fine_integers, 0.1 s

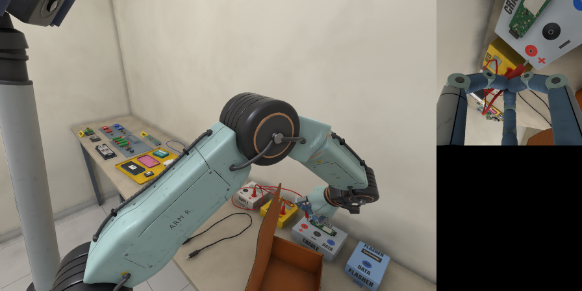R 582 -75 118, 27 51 -82, -95 2 -31, 2, tips 0 -10 132, 5 3 129, -8 6 132. Base. Camera -26 -288 629, 61 67 -43, 74 -67 1
58181,-7536,11789,-18526,17351,2091,158,0,-991,13213,535,311,12921,-844,585,13209,0,0,0

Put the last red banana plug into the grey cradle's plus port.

58429,-7844,11461,-17024,17052,2400,21,0,-672,12995,390,243,12879,-401,264,12858,1,17,0
